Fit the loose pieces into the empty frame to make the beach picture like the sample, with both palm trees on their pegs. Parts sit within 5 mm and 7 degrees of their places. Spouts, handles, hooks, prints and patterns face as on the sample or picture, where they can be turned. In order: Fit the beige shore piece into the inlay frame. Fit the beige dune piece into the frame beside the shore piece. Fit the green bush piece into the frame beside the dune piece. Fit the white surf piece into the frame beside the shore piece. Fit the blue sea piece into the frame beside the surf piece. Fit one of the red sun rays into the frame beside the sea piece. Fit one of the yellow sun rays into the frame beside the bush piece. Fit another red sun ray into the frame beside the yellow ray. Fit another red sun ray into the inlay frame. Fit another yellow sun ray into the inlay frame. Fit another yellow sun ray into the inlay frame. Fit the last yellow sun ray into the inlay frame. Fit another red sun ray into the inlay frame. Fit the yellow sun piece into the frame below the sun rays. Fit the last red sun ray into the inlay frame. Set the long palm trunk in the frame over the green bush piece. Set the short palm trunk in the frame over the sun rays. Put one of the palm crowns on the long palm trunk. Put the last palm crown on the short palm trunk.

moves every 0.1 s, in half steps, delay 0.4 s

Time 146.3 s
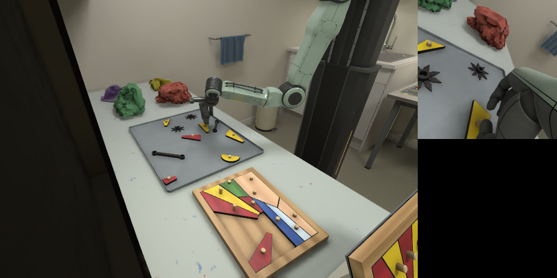C532 R492628505499600503481497598009t522536628i524577631m508552589r487548580e588583478

R500522500
R500516500
R500510500
R500506500
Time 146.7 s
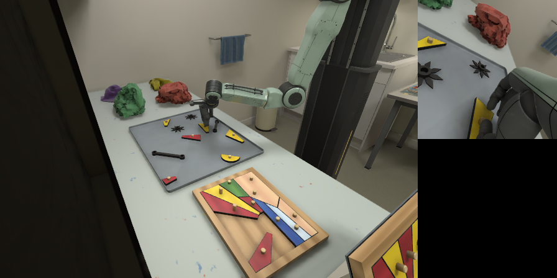C532 R492631505499600503481496598009t522536628i524577631m508552589r487548580e589583478

hold
hold
hold
Rt500502500i500496500
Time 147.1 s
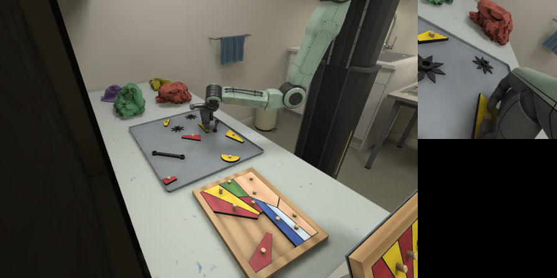C532 R492635505499600503481496598009t522536628i524577631m508552589r487548580e589583478

Rt500504500i500495500
Ri500495500
Ri501495500
Ri501495500
Rt500501500i501495500
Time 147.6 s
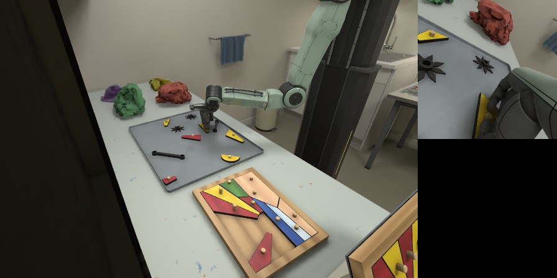C532 R492636505499600503481496598008t522537628i524575631m508552589r487548580e589583478

Rt500503500i500495500
Rt500501500i500498499
Rt501504498i501496497m500500497r500501497
Rt501507496i501493495m500500496r500500496
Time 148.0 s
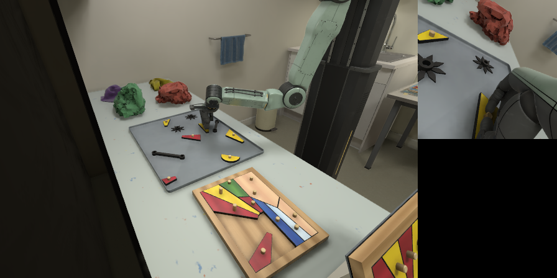C532 R492636505499600503481496598002t522540628i525569631m508552589r487548580e589583478

R500498500
R500494500t500509496i501492496m500500496r500500497
R500488500t501508497m500500496r500500497
R500480500m500500496r500500497
R500474500m500500496r500500497
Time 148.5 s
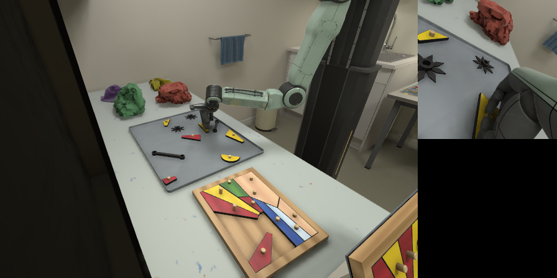C532 R492636505499600503481496598000t523541628i525567630m508552586r487549576e589583478

R500468500m500500496r500501497
R500466500
R500472500m500501497r500501497
R500480500
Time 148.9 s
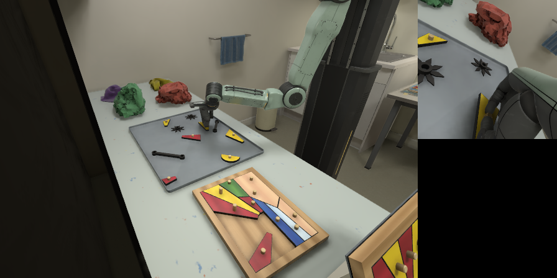C532 R492632505499600503481496598000t522542628i525567630m508552582r487548573e589583478

R500486500
R500490500m500501499r499502499
hold
hold
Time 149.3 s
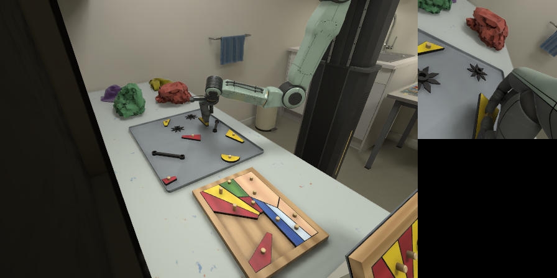C532 R492626505499600503481496598000t522542628i525567630m508553577r487550569e588583478

hold
R503500482501494498500
R506498459501486498500
R511496437500478500500
R517494420500472500500
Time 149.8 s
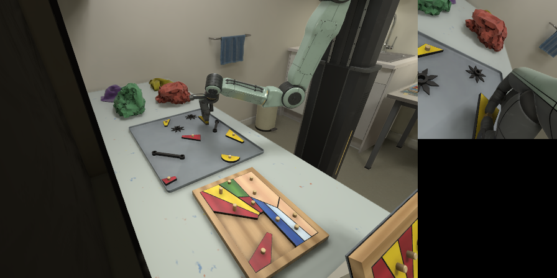C532 R492624505499600503481496598000t522542628i525567630m508554576r486552568e588583478

R520494406500468500500
R521496400500466500500
R521496398500464500500
R521496398498462499500
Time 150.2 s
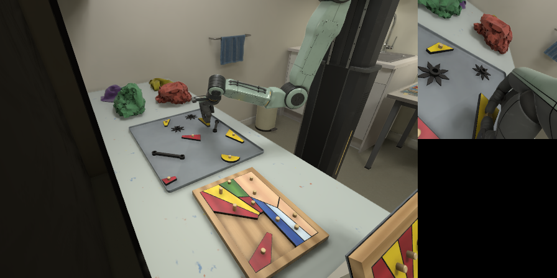C532 R494624497499600504471496596000t522542628i525567630m508554576r486552568e591583477

R521496398497464501500
R520498398497464501500
R520498398498464499500
R521498398498464499500
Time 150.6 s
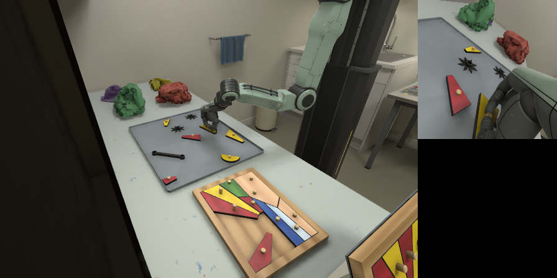C532 R498623475498600505447495585000t522542628i525567630m508554576r486552568e599585475

R520498398498462499500
R520498398498462499500
R520498398498464499500
R520500398498464499500
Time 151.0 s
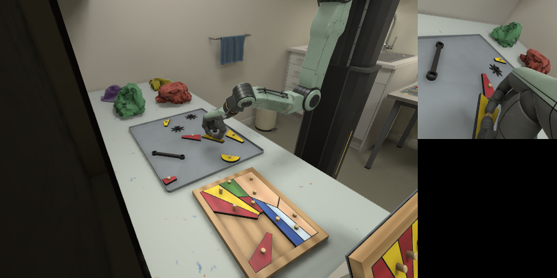C532 R503622452496600504426494567000t522542628i525567630m508554576r486552568e603585475

R520500398498464499500
R520500396497464501500
R520500398497464501500
R520500398498462499500
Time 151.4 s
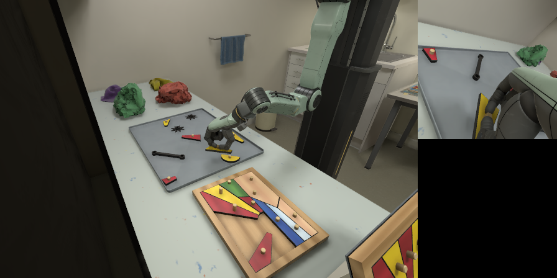C532 R507621430495600503410494544000t522542628i525567630m508554576r486552568e603585473

R520500398498462499500
R520502398498464499500
R520502398498464499500
R520502398498462499500
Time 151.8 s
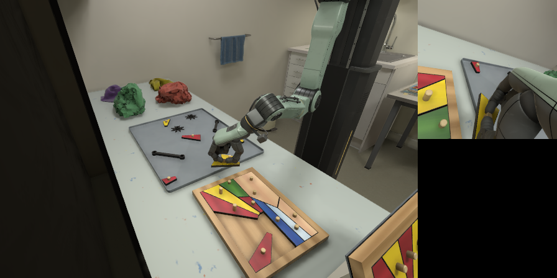C532 R512621407494600502402494517000t522542628i525567630m508554576r486552568e601584468

R520504398498462499500
R518502397498464499500
R518502397498464499500
R518504397496464498500
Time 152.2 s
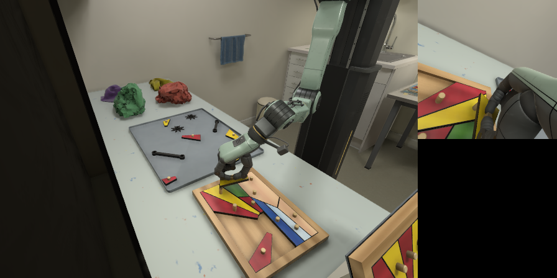C532 R516622384494600501401494489000t522542628i525567630m508554576r486552568e598583460

R518504408496466500500
R516502417497470501500
R513504434498476499500
R507508453498484499500
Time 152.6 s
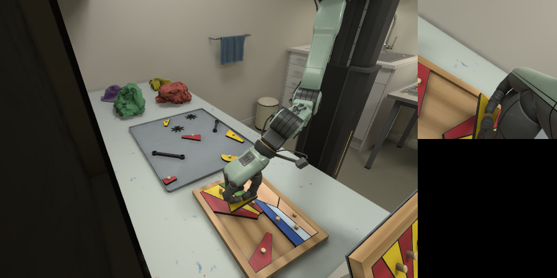C532 R521623361494600499408495462000t522542628i525567630m508554576r486552568e594580450

R504516471498490499500
R501518483498494499500
R501520494
R500518500
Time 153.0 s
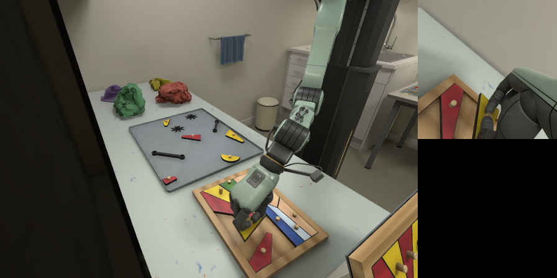C532 R525624342495600498419494442000t522542628i525567630m508554576r486552568e590575441

R500514500
R500508500
R500504500
hold
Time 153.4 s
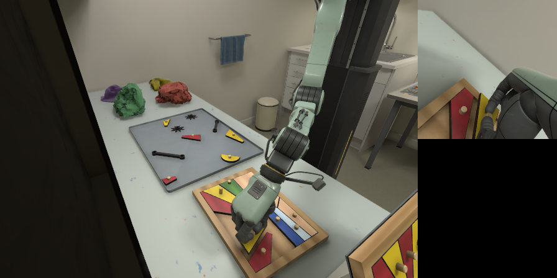C532 R525628338495600497422494438000t522542628i525567630m508554576r486552568e589574438

hold
hold
R499502502
R497506501499498502500
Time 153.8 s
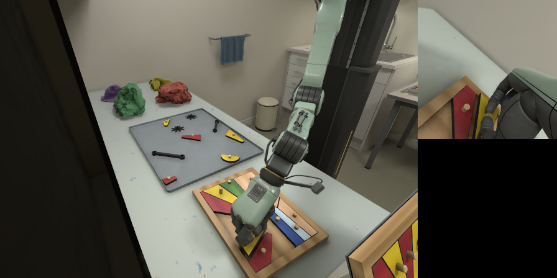C532 R525630338495600497422494438000t522542628i525567630m508554576r486552568e589574438

R497510501
R500510500
R500508500
R500508500
R501506498
R501504494
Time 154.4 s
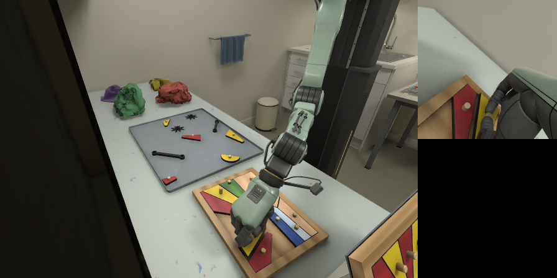C532 R525631338494600496422493437000t522542628i525567630m508554576r486552568e589574439

R501504492
R501504494
hold
hold
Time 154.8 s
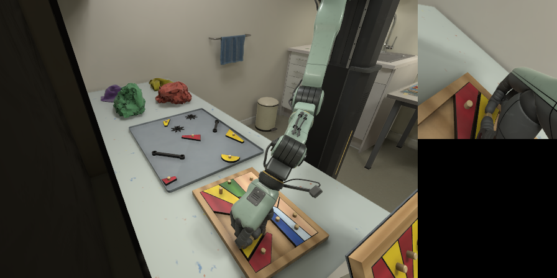C532 R525633338494600496422493437000t522542628i525567630m508554576r486552568e589574438

hold
R500498500t500505498i501495498
R500496500t500501500i500499500
Rt500499500i500501500
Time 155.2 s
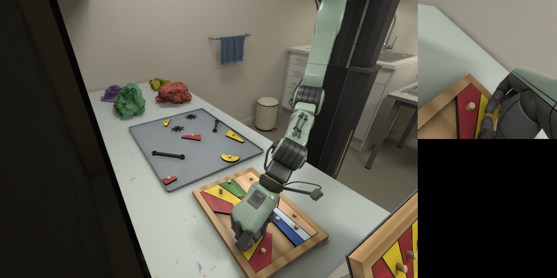C532 R525634337494600496422493437000t522542628i525567630m508554576r486552568e589574437

hold
Rt500499499i500501499
Rt500499499
Rt500495500i499504500
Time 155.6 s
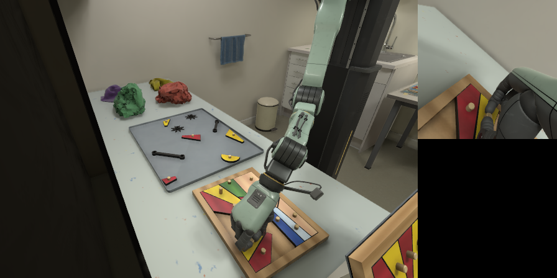C532 R525633337494600496422493437001t522541628i524568631m508554576r486552568e589574437

R500492500t500493501i499508500m500499506r500498505
R500482500t500496501i499507500m500500507r500499506
R500474500t500500501m500500507r500499506
R499470502m500500507r501499506
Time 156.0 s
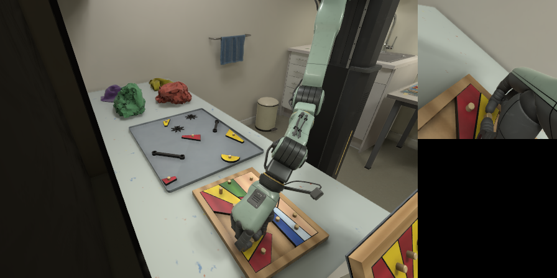C532 R525633337494600496422493437004t522539628i524569630m508554576r486552568e589574437

R493474517500502500500t500501500m500499506r501498505
R484482532500506500500m500499505r500499504
R475488554501512498500m500500502
R465490572501518498500m500500501r500500501
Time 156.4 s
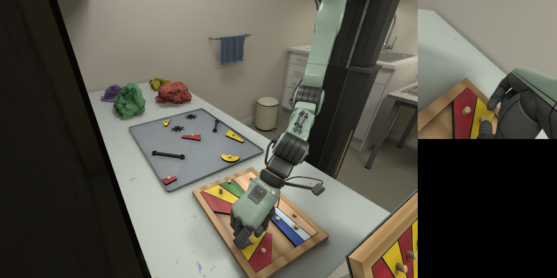C532 R525629337494600496422493437011t522535629i523577631m508554584r486550574e589574437

R460494583500520500500
R455496590500520500500
R455496592503520499500
R456498592503520499500
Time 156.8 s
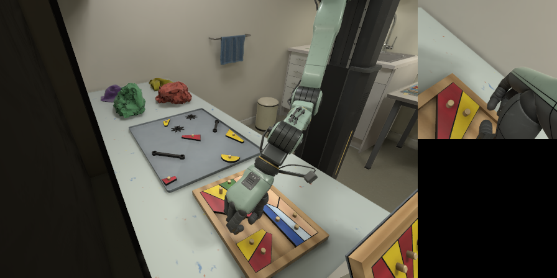C532 R521625346495600496418494443010t522536629i523577631m508553589r486549579e590576442

R456498592502522501500
R456498592502522501500
R455496592500522500500
R455496592501522498500
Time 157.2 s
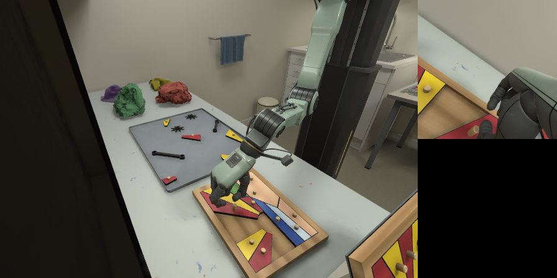C532 R511624366495600497410494456010t522536629i523577631m508553589r487549579e591579452

R456500592503520499500
R455500592502520501500
R455498592502522501500
R456498592503522499500
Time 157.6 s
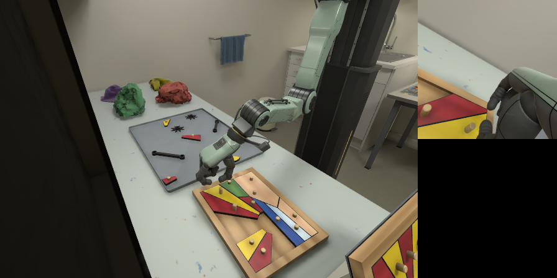C532 R501623387495600498404495472010t522536629i523577631m508553589r487549579e592582460

R456500592503520499500
R455500590502520501500
R455498590500522500500
R455498592500522500500
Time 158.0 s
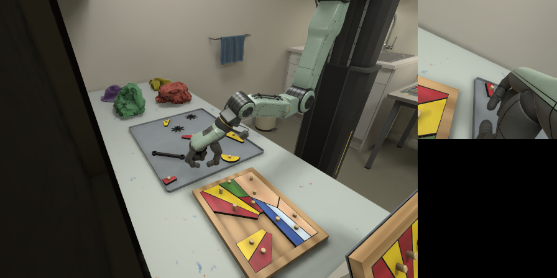C532 R491623408496600499401495488010t522536629i523577631m508553589r487549579e592583465

R455500592502522501500
R455500592502522501500
R456500592502520501500
R456502592502520501500
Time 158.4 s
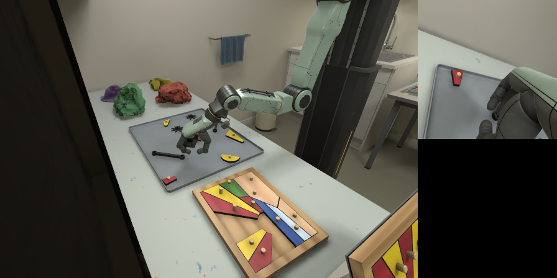C532 R481623428496600499400497504010t522536629i523577631m508553589r487549579e590583469

R457502590502522501500
R456502592502522501500
R456502592502522501500
R455500592500520500500
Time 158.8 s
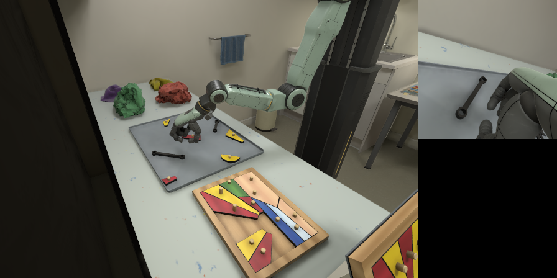C532 R472623449497600500402497520010t522536629i523577631m508553589r487549579e586582471

R455502590500520500500
R457502590502522501500
R456502592502522501500
R455502592502520501500
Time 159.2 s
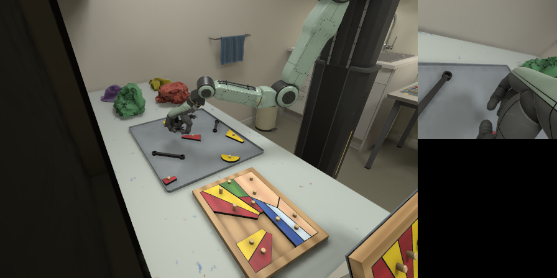C532 R462624470497600501407497536010t522536629i523577631m508553589r487549579e579580474

R455504592502520501500
R457504590502522501500
R460504585502520501500
R464506574502518501500
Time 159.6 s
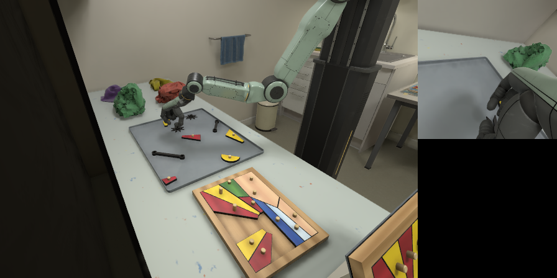C532 R452624491498600501414498551010t522536629i523577631m508553589r487549579e569576479

R471508557501514503500
R479508543501510503500
R486508527502506501500
R492508514
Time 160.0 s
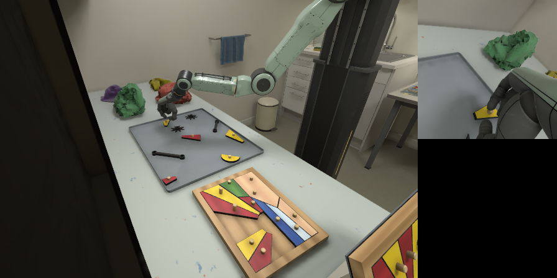C532 R442626511498600501423498563010t522536629i523577631m508553589r487549579e557569485

R496504505502502501500
hold
hold
hold
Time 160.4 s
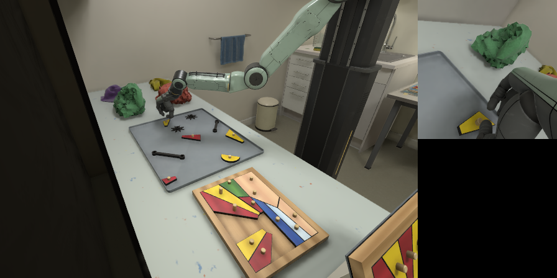C532 R438628519498600502427497568010t522536629i523577631m508553589r487549579e550564488

hold
R501510498
R501522498
R500526500
R500526500500498500500
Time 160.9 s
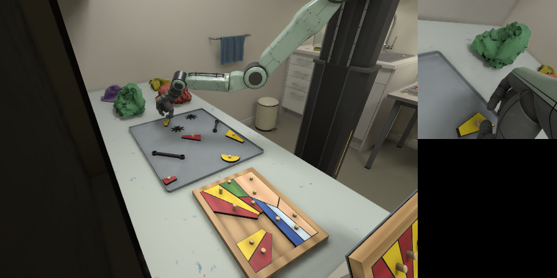C532 R438628520498600503428497569010t522536629i523577631m508553589r487549579e549564488

R500522500
R500516500
R500508500
R500504500
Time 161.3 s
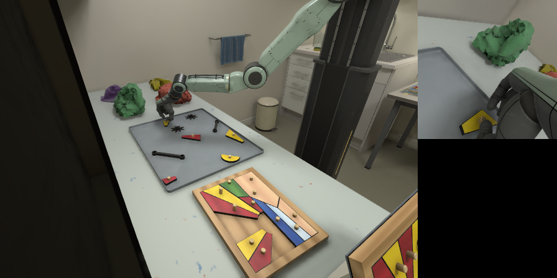C532 R438632520498600503428497569010t522536629i523577631m508553589r487549579e549563488

hold
hold
Rt500501500i500498500
Rt500504500i500495500
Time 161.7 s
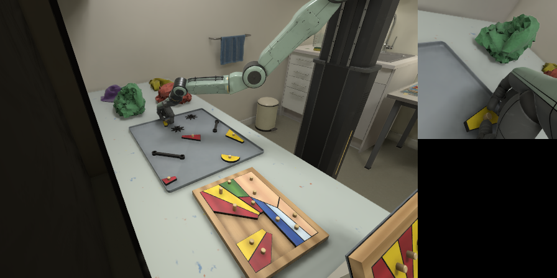C532 R438636520498600503427497568010t522536629i523577631m508553589r487549579e548563489

hold
Ri500495500
Rt500502500i500495500
Ri500495500
Rt500502500i501495500
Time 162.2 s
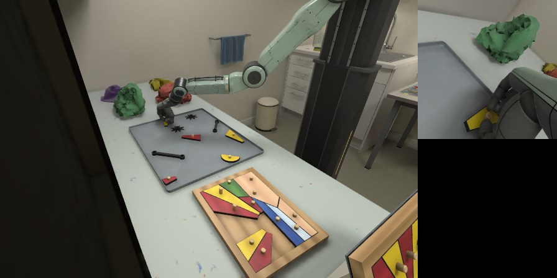C532 R438636520498600503427497568007t522538629i524574631m508553589r487549579e548563489

Rt500499500i500499500
Rt501502498i501498498m500500499r500500499
Rt501506497i501495497m500500496r500500496
Rt501509496i501493496
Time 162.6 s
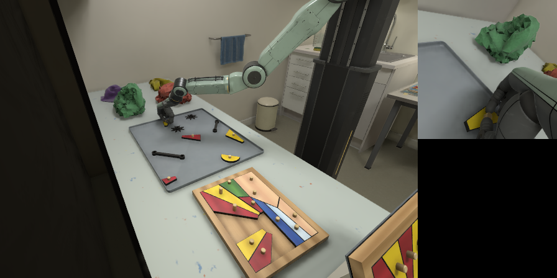C532 R438636520498600503427497568002t522540629i524569631m508553589r487549579e548563489

R500496500m500500496r500500496
R500490500t501508497i502492497m500500496r500500497
R500484500m500500496r500500497
R500476500i501492496m500500496r500501497
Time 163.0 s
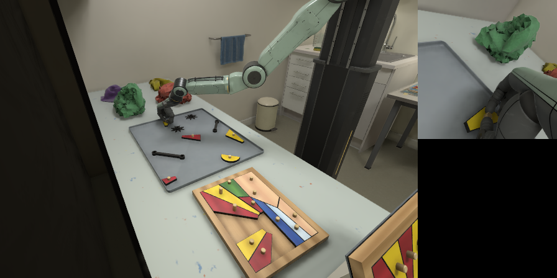C532 R438636520498600503427497568000t523541628i525567630m508553587r487549577e548563489

R500470500t501508497m500500496r500501497
R500468500
R500470500m500500497r500501497
R500474500
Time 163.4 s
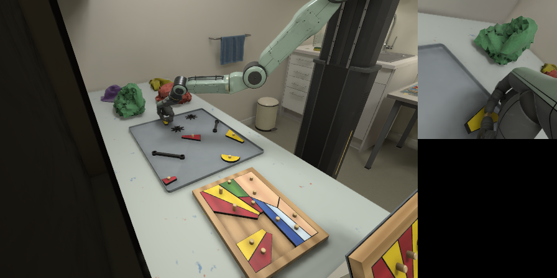C532 R438633520498600503427497568000t522542628i526567631m508553582r487549573e548563489

R500482500m500501497r500501498
R500490500
hold
R500498500
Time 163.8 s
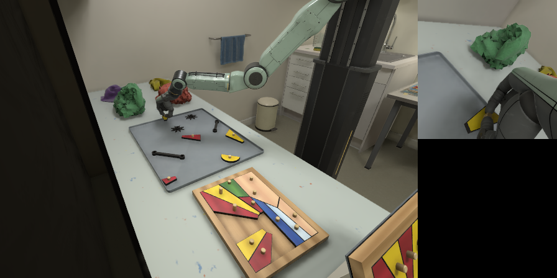C532 R438626520498600503427496568000t522542628i525567631m508553578r487550569e549564488

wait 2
R508498486500494500500
R517498470500488500500
R526498454500482500500
R534496441499474502500
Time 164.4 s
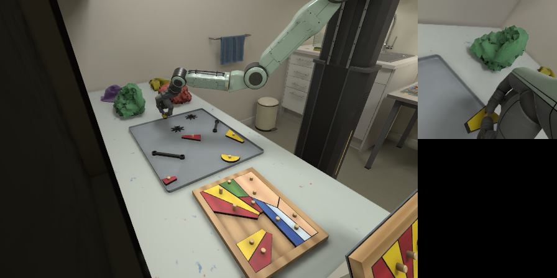C532 R438624520498600503427497568000t522542628i525567631m508554575r487551568e549564488

R543496425499466502500
R551496411500460500500
R557496401500456500500
R560496395500454500500
